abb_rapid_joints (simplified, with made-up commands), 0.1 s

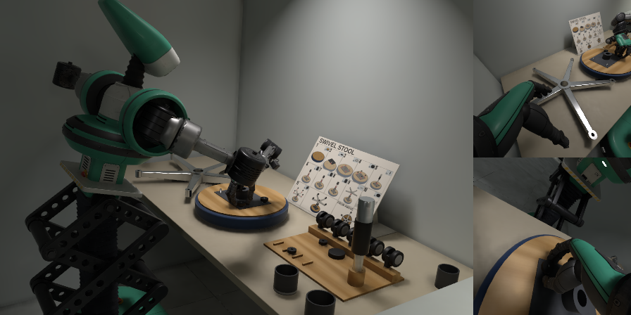R joints 76 28 -72 76 98 -104 -115, 470 -99 79, -1 1 -100, -96 29 1, 33, tips 15 23 125, 24 71 125, 6 70 125, -10 40 66, -22 39 60. L joints 79 110 -79 88 147 -68 -45, 371 524 229, -15 -46 -88, -96 29 0, 96, tips 15 12 123, 21 -106 124, 4 -106 125, -12 -107 122, -28 -104 102. Torso joints 142. Base. Camera -478 -1505 761, 52 80 -29, 84 -53 5
T_ROB_R: MoveAbsJ [76.0,27.5,-72.1,76.2,98.2,-103.7,-114.9], v10, fine, tool0;
T_ROB_R: g_MoveTo 32.9;
T_ROB_R: Set_thumb [15.0,22.6,124.6];
T_ROB_R: Set_index [24.0,70.8,125.4];
T_ROB_R: Set_middle [5.9,70.3,125.2];
T_ROB_R: Set_ring [-9.7,40.5,65.8];
T_ROB_R: Set_little [-21.6,38.7,59.8];
T_ROB_L: MoveAbsJ [78.7,110.5,-79.2,87.8,146.9,-68.4,-45.3], v10, fine, tool0;
T_ROB_L: g_MoveTo 96.0;
T_ROB_L: Set_thumb [15.1,12.0,123.1];
T_ROB_L: Set_index [21.1,-105.7,124.2];
T_ROB_L: Set_middle [4.0,-106.2,125.3];
T_ROB_L: Set_ring [-12.5,-106.9,121.6];
T_ROB_L: Set_little [-28.1,-104.4,102.2];
Set_torso [142.4];
Set_base [0.0,0.0,0.0];

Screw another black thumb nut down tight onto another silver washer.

T_ROB_R: MoveAbsJ [75.7,28.7,-71.9,77.3,98.4,-103.9,-114.9], v50, fine, tool0;
T_ROB_R: g_MoveTo 32.7;
T_ROB_R: Set_thumb [15.1,22.8,124.1];
T_ROB_R: Set_index [23.7,69.7,124.9];
T_ROB_R: Set_middle [5.9,71.3,125.2];
T_ROB_R: Set_ring [-9.8,40.5,65.2];
T_ROB_R: Set_little [-21.5,38.6,59.8];
T_ROB_L: MoveAbsJ [78.7,110.4,-79.2,87.7,146.9,-68.4,-45.3], v10, fine, tool0;
Set_base [-0.1,-0.1,0.0];
